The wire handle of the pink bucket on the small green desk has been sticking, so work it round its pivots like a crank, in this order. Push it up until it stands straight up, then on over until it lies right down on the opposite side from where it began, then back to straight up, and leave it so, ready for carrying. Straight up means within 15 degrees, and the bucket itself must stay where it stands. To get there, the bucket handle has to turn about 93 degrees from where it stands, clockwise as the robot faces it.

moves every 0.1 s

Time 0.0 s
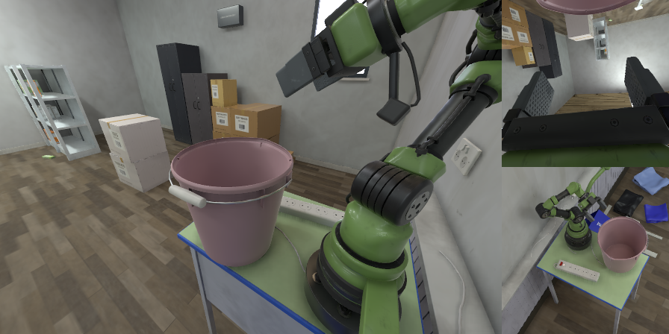C527 R522501337440553560431503428094

hold
R497500498498503501500
R492501496495507504495
R482502491490514508500
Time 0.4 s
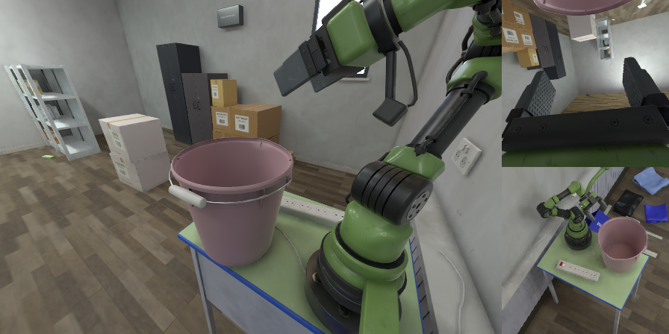C527 R521501336441553561427498431089

R473505486485522514492
R464509482480529519500
R458513479478535524490
R455517478477539528500
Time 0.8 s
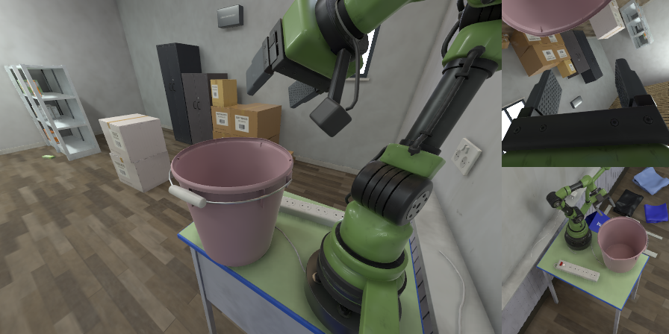C527 R508504330452556568412467465071

R454521478478541530492
R455526479479542533500
R456530479481543535496
R458534480483543538500
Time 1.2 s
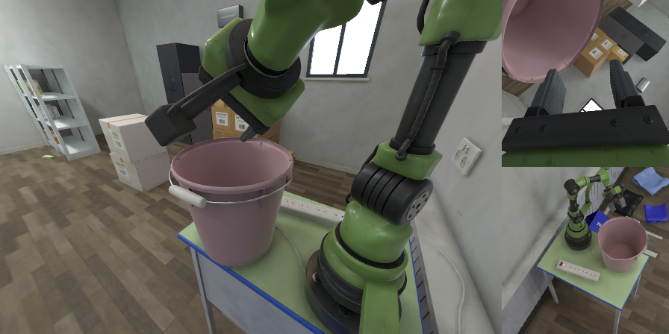C527 R492513323467557575430432521059

R460537481485543539500
R463539484488542540500
R466541485490541540500
R471540488492537538500
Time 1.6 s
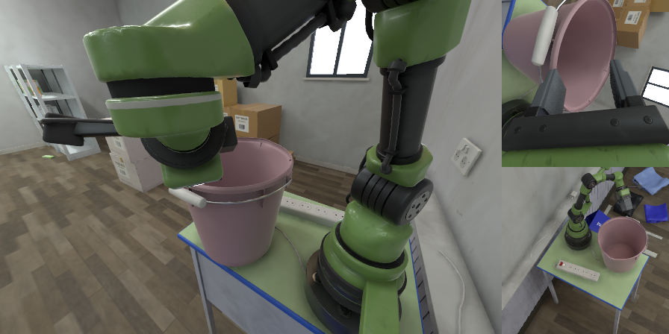C527 R479527317480555581488416554059

R476537490494533535500
R482529493496525528500
R488521495497518521500
R493513497498511513500
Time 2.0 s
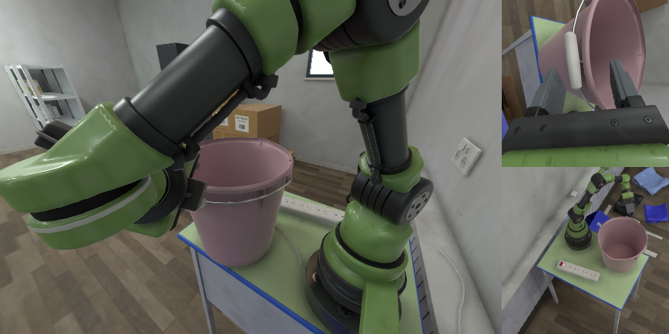C527 R474536315487553584529421555059

hold
hold
hold
R500500501
R502504504
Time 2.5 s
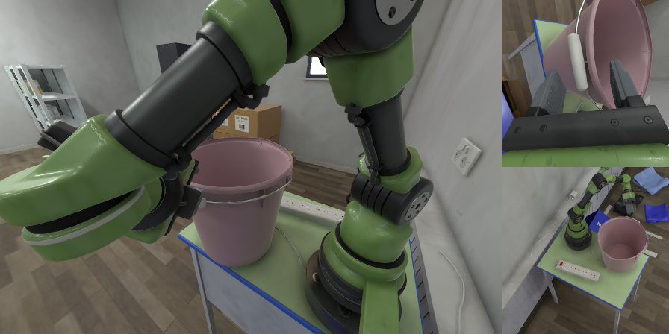C527 R473538315488553584535424554059

R505508507
R508513511
R509515514
R510516515
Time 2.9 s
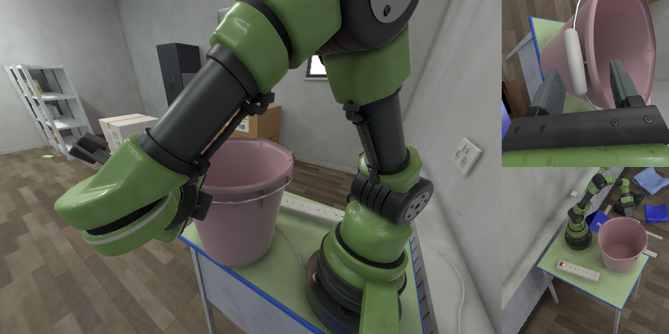C527 R475543319488553584535424554059

R509515514
R508512511
R505507508
R503499504
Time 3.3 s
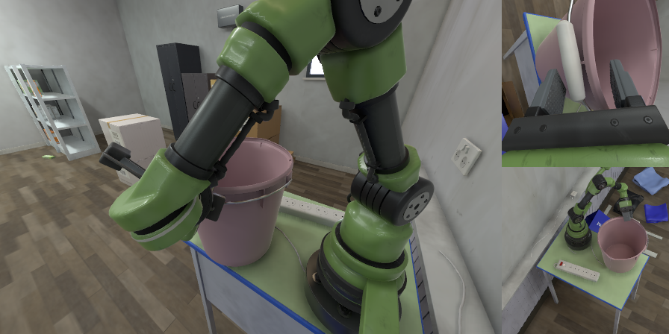C527 R478546322488553584535423554059

R500491501
R499480499498500501500
R499470499496500503500
R502462502493500504500
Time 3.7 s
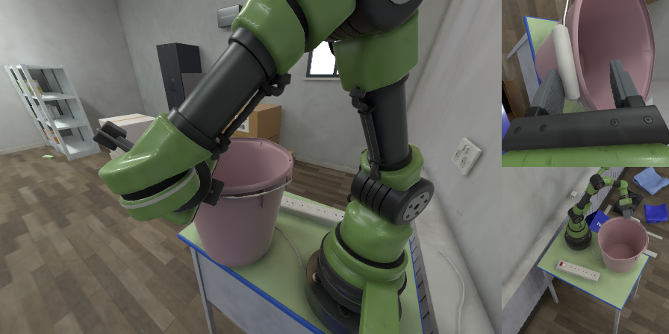C527 R478539322487556582537426556059

R504458506491500506500
R507456511489500507500
R510457515488500509500
R513459520486500510500
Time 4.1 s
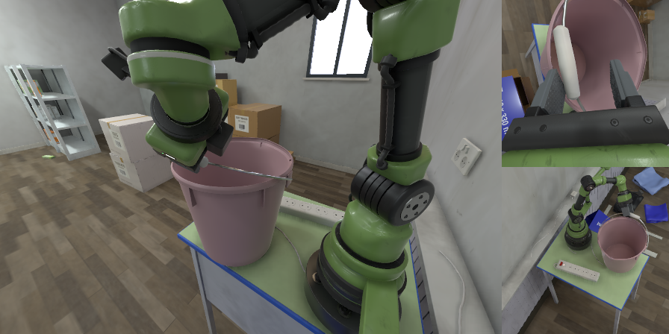C527 R480524326481565573543438566059

R515463524484500511500
R517468527482501512500
R517474527481501512489
R518480527481500512500
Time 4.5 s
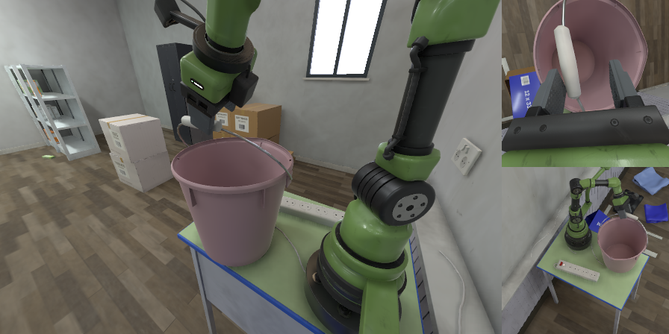C527 R486513335471577557550462577049

R517484527481500513476
R517489527482500513500
R517492526483501512491
R515495523485501510500
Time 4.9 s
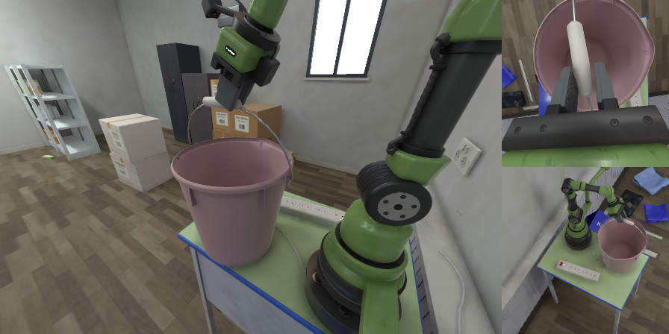C527 R493509345459583539554488583025

R513497519488500509500
R509498514491500507500
R506499510495500505500
R503500506
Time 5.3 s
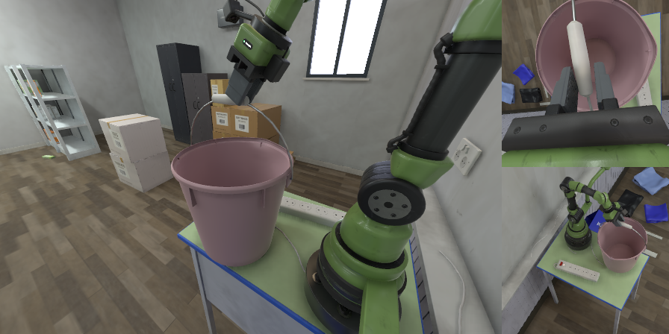C527 R496508350452583530554501584025

hold
hold
hold
R502500503497500501500
R505501507494499502500
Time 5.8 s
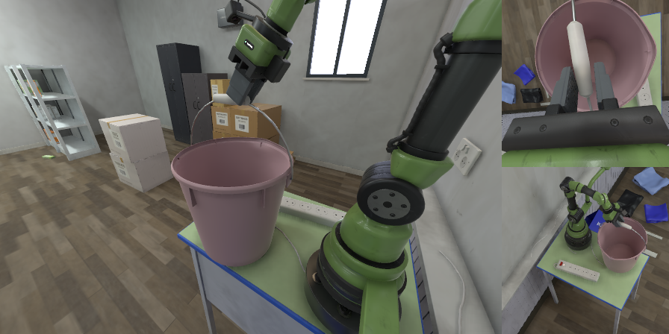C527 R496509350452583529555502584025

R509502514490500505500
R513503520487500508500
R516504525484500510500
R517507528482500512512
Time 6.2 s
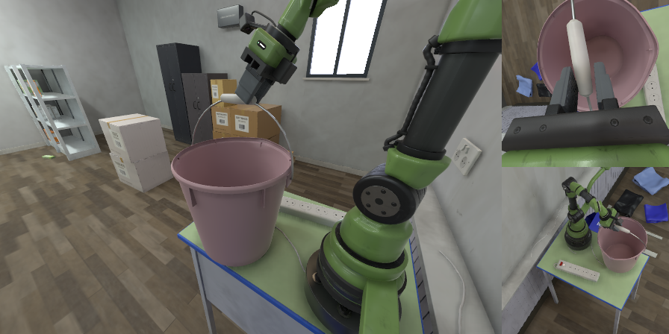C527 R500510356445582517554519582025

R517511528481500513500
R517515527482500513525
R517520526482500513500
R516525526483500512507
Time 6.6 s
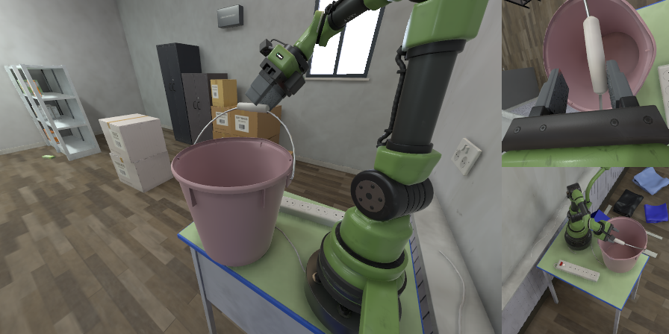C527 R506514365434575501549542576051

R515530525484500511500
R514534523485500510500
R512538519486501509500
R510540515487501507500
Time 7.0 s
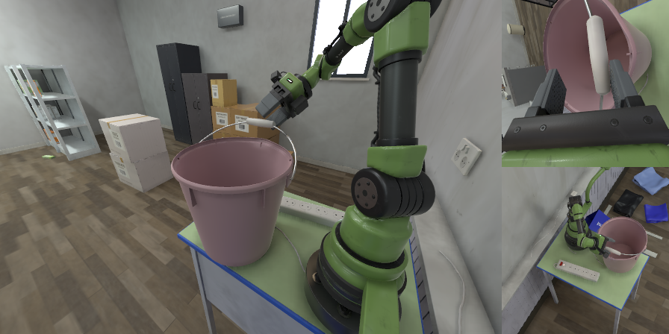C527 R511526374423563485541565564058

R507540510489500506500
R505538506491500505500
R502534503494500504500
R501529500496500502500
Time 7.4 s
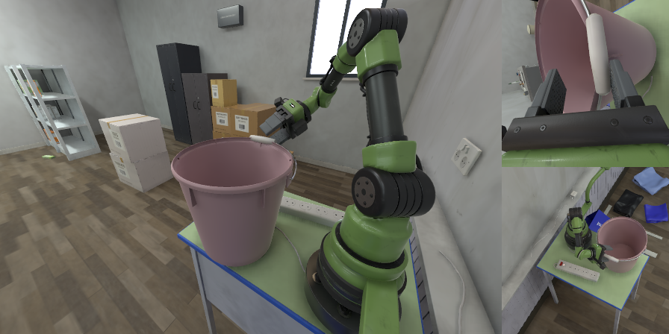C527 R513540377419555478536575556058

R500521499497500501500
R499514499
R499507499
hold
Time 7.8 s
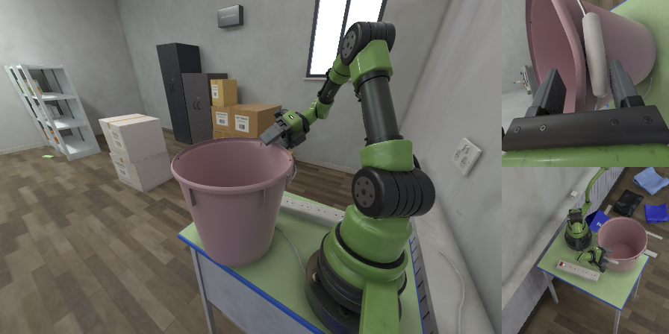C527 R513546377419553477535577554058

R500501500
hold
hold
R500495501500499500500
R499489502501498500500
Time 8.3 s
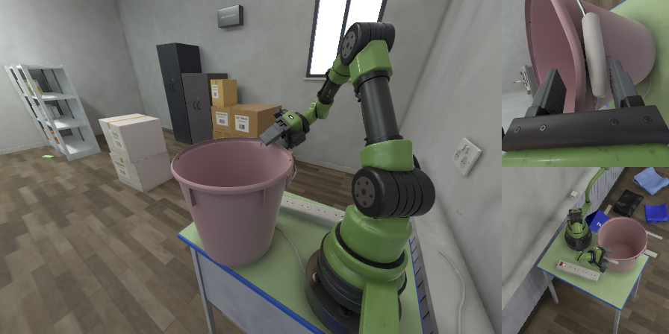C527 R513545377419553476535577554058

R499480502503498499500
R499471501505499497500
R498463497507500496500
R496458493509500494500
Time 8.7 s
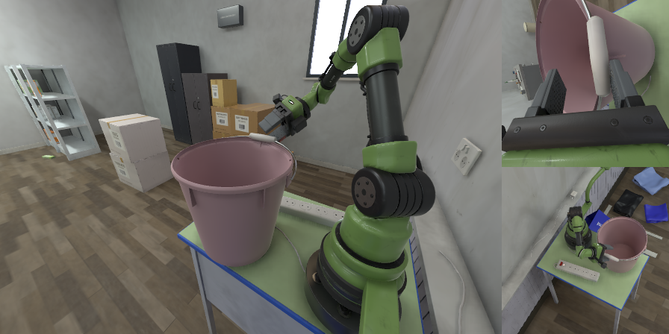C527 R513534377421558479537572559058

R493457488512500493500
R490458484513500492500
R487461479515500491500
R485464476516500490500
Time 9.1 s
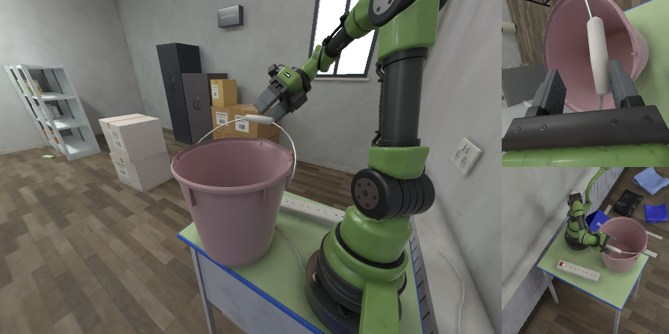C527 R509520371428569490544556570058

R484469474518499490500
R483474473519499489489
R483481472520499488500
R484485472520500488486
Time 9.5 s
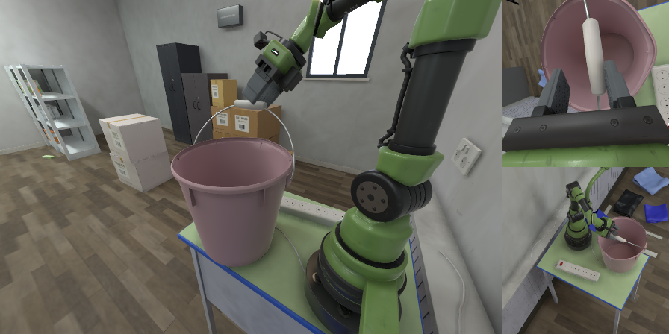C527 R503511361439579507550531581037

R484490473519500489500
R484492474517500490491
R486495476515500492500
R488497480513500493500
